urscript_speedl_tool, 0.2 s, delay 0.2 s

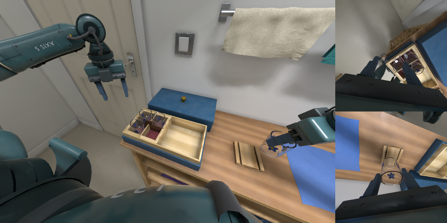R 325 273 178, -4 94 34, -99 0 -12, 57. L -200 243 365, 0 100 0, 95 0 30, 67. Base. Head 22 42. Camera 434, 0 67 74, 100 0 0

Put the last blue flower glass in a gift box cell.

speedl(in_tool([0.000, 0.000, 0.000, 0.00, 0.00, 0.00]), a=5) # right
rq_move(135) # right
speedl(in_tool([0.000, 0.000, 0.000, 0.00, 0.00, 0.00]), a=5) # left
rq_move(101) # left
set_base([-0.003, 0.092, 0.00])
set_head([0.00, 0.00])
